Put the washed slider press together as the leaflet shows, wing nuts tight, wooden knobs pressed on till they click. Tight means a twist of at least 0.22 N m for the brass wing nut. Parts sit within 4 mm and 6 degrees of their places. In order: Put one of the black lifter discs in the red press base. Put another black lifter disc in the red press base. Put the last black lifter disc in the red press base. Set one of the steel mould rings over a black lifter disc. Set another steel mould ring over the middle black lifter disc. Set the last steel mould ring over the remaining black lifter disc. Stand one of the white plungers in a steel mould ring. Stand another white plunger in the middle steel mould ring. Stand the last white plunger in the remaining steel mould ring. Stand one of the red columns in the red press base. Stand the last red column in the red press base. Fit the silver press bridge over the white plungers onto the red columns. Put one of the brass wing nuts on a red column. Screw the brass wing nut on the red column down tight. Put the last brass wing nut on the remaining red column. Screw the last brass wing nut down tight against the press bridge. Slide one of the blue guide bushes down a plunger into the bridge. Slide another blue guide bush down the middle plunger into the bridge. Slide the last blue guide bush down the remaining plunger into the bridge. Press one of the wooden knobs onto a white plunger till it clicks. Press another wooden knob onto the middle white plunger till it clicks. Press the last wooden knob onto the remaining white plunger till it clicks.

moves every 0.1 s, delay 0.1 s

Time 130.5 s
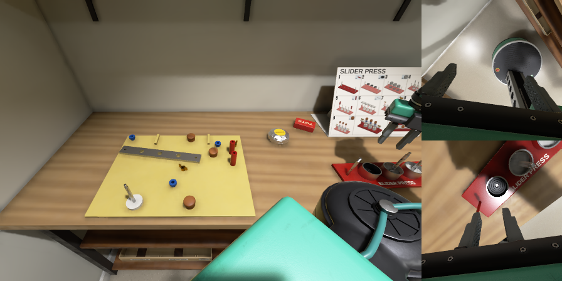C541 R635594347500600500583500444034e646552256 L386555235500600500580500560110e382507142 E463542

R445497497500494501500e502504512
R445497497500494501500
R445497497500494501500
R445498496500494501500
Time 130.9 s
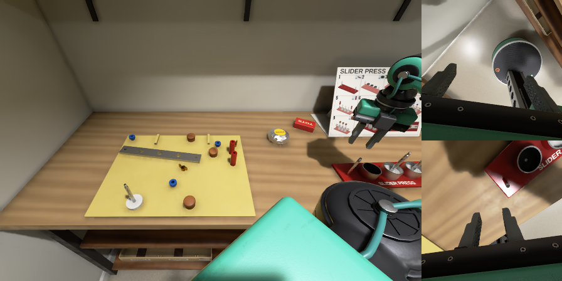C541 R611592346501600500588500452034e647552261 L386555235500600500580500560110e383507142 E463542

R444497495500493501500e501500529
R444497495500493501500e500501535
R445497495500493501500e498502541
R445497495500492501500
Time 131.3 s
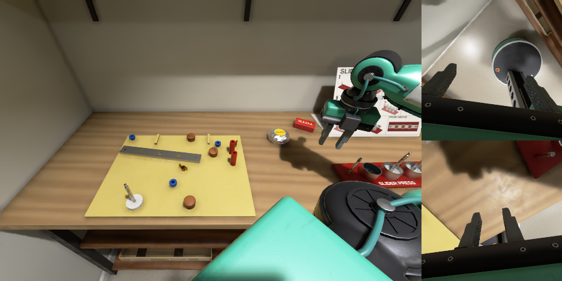C541 R587591344501600500592500461034e647551274 L386555235500600500580500560110e383507142 E463542

R445497494500492501500
R445497493500492501500
R445497493500492501500
R445497493499493501500
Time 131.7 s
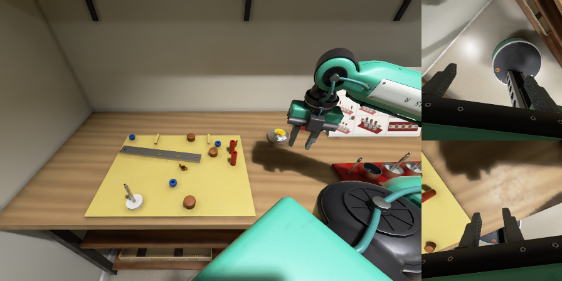C541 R563590342501600501596500472034e644552296 L386555235500600500580500560110e383507142 E463542

R445498493499493501500
R446498492500492501500
R446499491500492501500
R447499491500492500500
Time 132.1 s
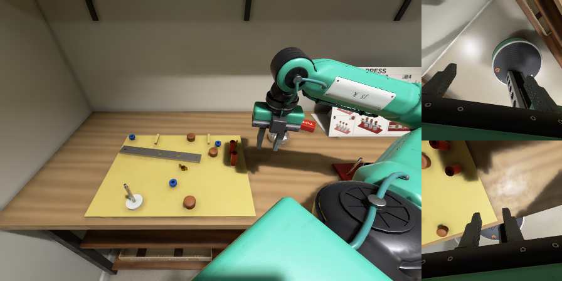C541 R539589339500600500599500483034e630557327 L386555235500600500580500560110e383507142 E463542

R446500491500492500500e438516560 Le500499500
R446501490500493501500
R447501489500493501500
R447502489500493500500e436502536
